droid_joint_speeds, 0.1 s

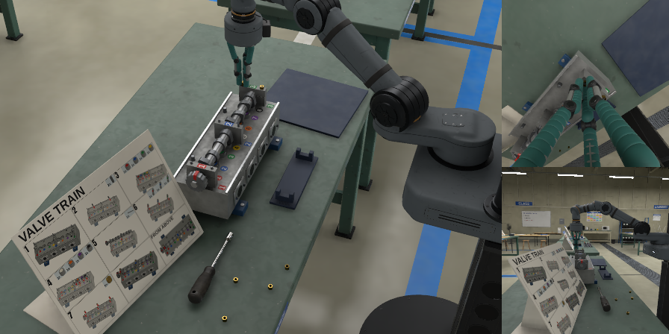R joints -8 29 53 47 -29 95 134, 669 -156 172, 0 0 -100, -7 -100 0, 8. Torso joints 756. Base. Camera 58 1404 1320, 27 -70 -66, -93 -36 1

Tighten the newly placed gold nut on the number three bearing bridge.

[0.02, -0.04, 0.02, -0.03, -0.01, 0.02, 0.00, 0.82, 0.000, 0.000, 0.000, 0.00]
